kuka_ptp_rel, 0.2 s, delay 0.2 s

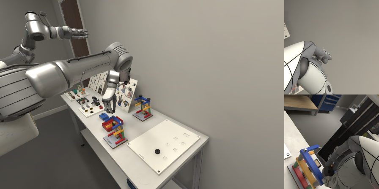R joints 94 21 -119 62 -38 86 29, 549 -29 203, -1 0 -100, -98 -19 1, 21, tips 15 31 134, 26 68 135, 6 67 135, -12 46 60. L joints 71 66 -20 131 -133 85 -31, 582 134 694, 66 -74 -11, -74 -67 12, 104, tips 9 10 133, 25 -112 135, 7 -113 135, -11 -113 131. Torso joints 900. Base. Camera 8 -705 684, 72 55 -42, 57 -81 -9

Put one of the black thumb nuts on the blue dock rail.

R: PTP_REL {A1 -0.49, A2 -0.80, A3 -0.13, A4 -1.05, A5 -0.19, A6 0.36, A7 -0.81}
R: GRIP(6.0)
L: PTP_REL {A1 -0.04, A2 0.05, A3 0.04, A4 0.04, A5 0.03, A6 -0.02, A7 0.02}
